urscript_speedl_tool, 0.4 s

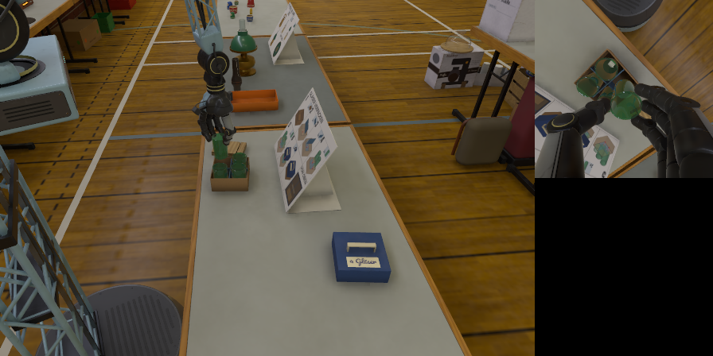R -180 715 1156, -2 100 1, -71 -2 71, 47, tips 0 -33 176, 30 26 177, 0 38 179, -30 25 177. Base. Camera 893, -1 62 79, 100 1 0

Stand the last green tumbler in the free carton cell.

speedl(in_tool([-0.001, -0.007, 0.141, -0.02, 0.00, 0.01]), a=5)
rq_move(200)
set_thumb([0.000, 0.000, 0.000])
set_index([0.000, 0.000, 0.000])
set_middle([0.000, 0.000, 0.000])
set_ring([0.000, 0.000, 0.000])
set_base([0.000, 0.000, 0.000])
